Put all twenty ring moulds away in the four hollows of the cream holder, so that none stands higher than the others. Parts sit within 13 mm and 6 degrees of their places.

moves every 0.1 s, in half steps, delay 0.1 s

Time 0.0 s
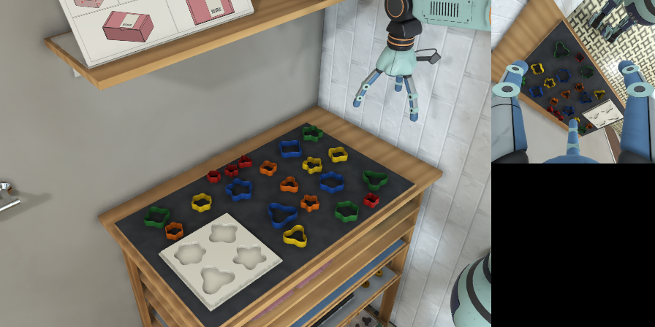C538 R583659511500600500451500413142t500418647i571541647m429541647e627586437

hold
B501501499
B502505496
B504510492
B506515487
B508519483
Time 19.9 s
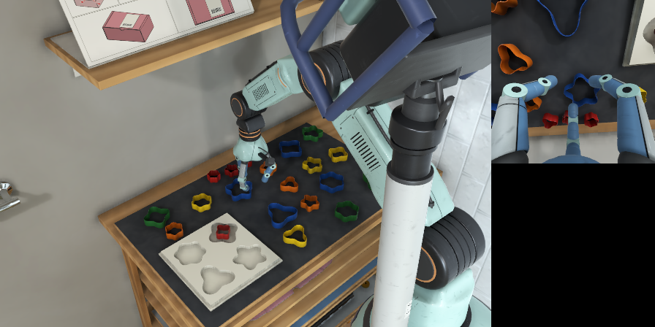C538 R496722517501600498400501492056t500463647i531518646m469518647e536611459

R543508588502508501500
R540510582502506501500
R533510569501506498500
R525510551501504498500
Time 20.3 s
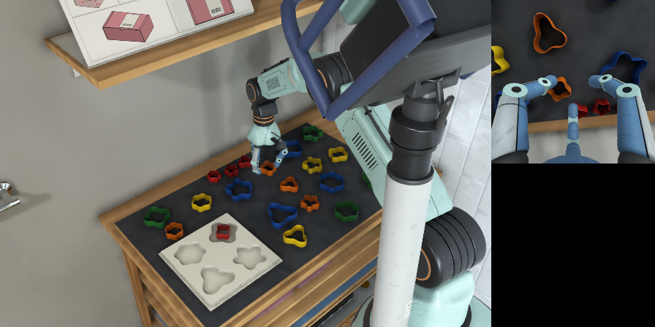C538 R506723536500600498400500498056t500463647i531518646m469518647e540620469

R513508530
R507504514
R502502504
hold
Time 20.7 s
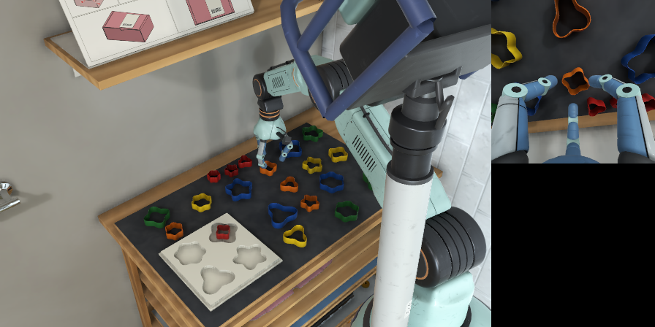C538 R510725543501600499400501499056t500463647i531518646m469518647e542626473

hold
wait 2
R498500499502500501500
R497502500
R497504500502500501500
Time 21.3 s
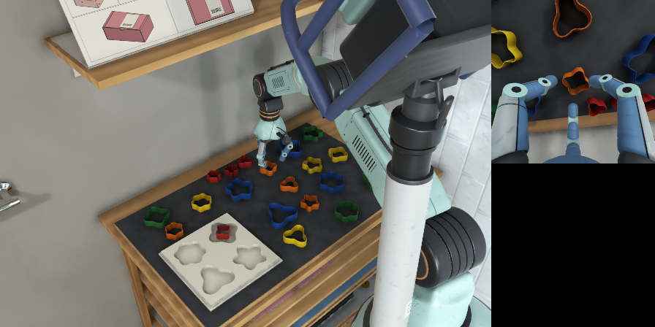C538 R509725543500600499400500499056t500463647i531518646m469518647e542625473

R497510500
R497514500
R500518500
R500518500
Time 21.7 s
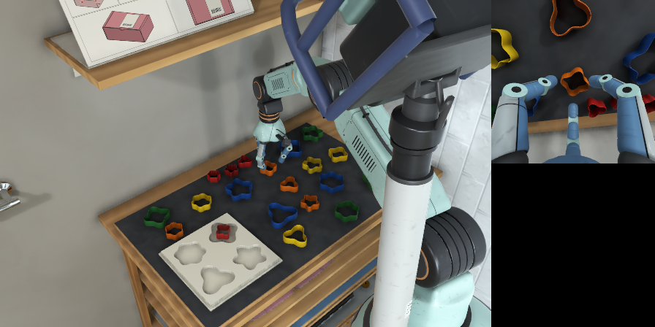C538 R509727543500600500400500499056t500463647i531518646m469518647e541626473

R500518500t500505500i496498500m504497500
R500514500
R500510500t500505500i496498500m504498500
R500506500t500505500i496497500m505498500
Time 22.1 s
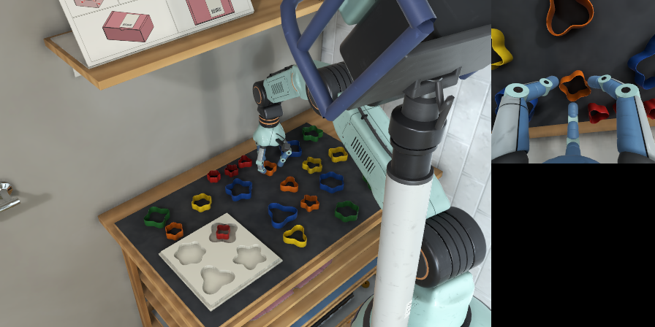C538 R509731543500600500400500499050t500467647i529517646m471516647e541628474

R500504500t500505500i496497500m505498500
Rt500502500i499499500
Rt500503499i496498499m504497499
Rt500504498i495497498m505496498
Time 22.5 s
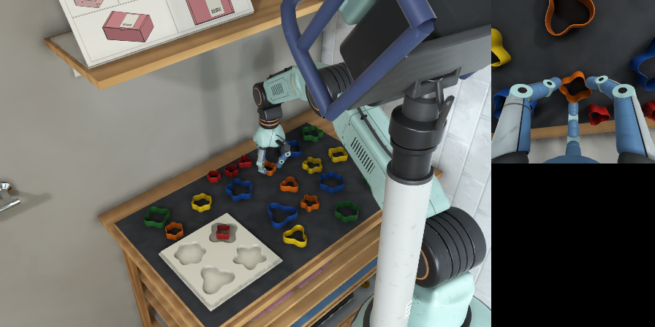C538 R509731543500600500400500499044t500470647i527515647m474515647e541629474

Rm504497498
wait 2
R500496500
R500490500
R500482500
